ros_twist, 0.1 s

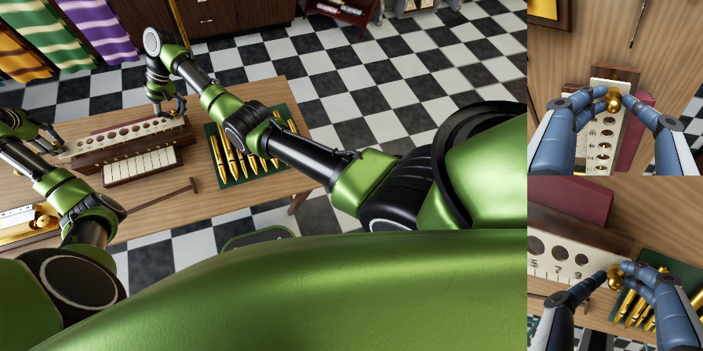R 646 164 148, 0 0 -100, 47 -88 0, 18, tips 0 -20 145, 12 15 146, -12 17 146. L 620 560 147, 0 0 -100, 99 13 -1, 17, tips 0 17 145, 12 -18 147, -12 -16 146. Base. Head -16 68. Camera 90 -13 751, 35 -10 -93, -28 -96 0

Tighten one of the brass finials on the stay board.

right_twist: {linear: {x: 0.005, y: 0.001, z: 0.001}, angular: {x: -0.01, y: 0.01, z: -2.07}}
right_gripper: {position: 0.002}
right_thumb: {thumb_x: 0.000, thumb_y: -0.010, thumb_z: -0.003}
right_index: {index_x: 0.000, index_y: 0.016, index_z: 0.002}
right_middle: {middle_x: 0.000, middle_y: 0.013, middle_z: 0.001}
left_twist: {linear: {x: -0.002, y: -0.006, z: 0.000}, angular: {x: 0.00, y: 0.04, z: -2.07}}
left_gripper: {position: 0.000}
left_thumb: {thumb_x: 0.000, thumb_y: 0.000, thumb_z: 0.000}
left_index: {index_x: 0.000, index_y: 0.000, index_z: 0.000}
left_middle: {middle_x: 0.000, middle_y: 0.000, middle_z: 0.000}
cmd_vel: {linear: {x: 0.000, y: 0.000}, angular: {z: 0.00}}
head: {pan: 0.00, tilt: 0.00}
